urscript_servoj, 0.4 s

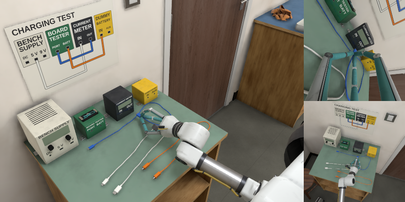R joints -2 10 -15 103 -18 -29 87, 664 -199 841, 94 6 -32, 22 -85 48, 2, tips 0 -9 199, 4 3 198, -7 4 199. Torso joints 387. Camera 13 280 1593, 60 -49 -64, -64 -77 -1
servoj([-0.0409, 0.1714, -0.2691, 1.8064, -0.3150, -0.5121, 1.5216])
rq_move(252)
set_thumb([0.000, -0.009, 0.199])
set_index([0.004, 0.003, 0.198])
set_middle([-0.007, 0.004, 0.199])
set_torso([0.387])

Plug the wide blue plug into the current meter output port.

servoj([-0.0223, 0.1353, -0.2429, 1.7528, -0.3274, -0.4444, 1.5285])
rq_move(255)
set_thumb([0.000, -0.006, 0.198])
set_index([0.003, 0.001, 0.197])
set_middle([-0.004, 0.002, 0.197])
